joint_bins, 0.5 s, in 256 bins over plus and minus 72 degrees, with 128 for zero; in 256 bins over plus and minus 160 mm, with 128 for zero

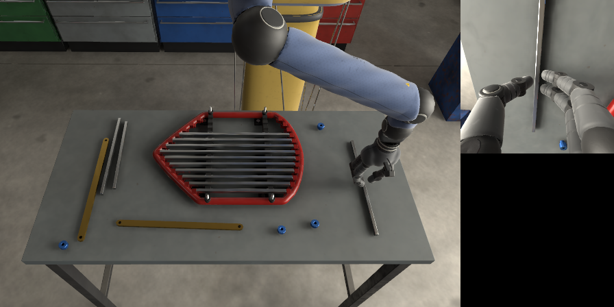R joints 80 -3 -113 84 -67 -8 -93, 645 222 894, 0 0 -100, 1 -100 0, 14, tips 0 -19 177, 15 17 178, -15 17 178. Torso joints 928. Base. Camera 1266 -232 1881, -59 1 -81, -1 100 1

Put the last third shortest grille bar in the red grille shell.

126 128 127 126 130 127 126 26 128 128 128 128 128 128 128 128 128 128 128 128 128
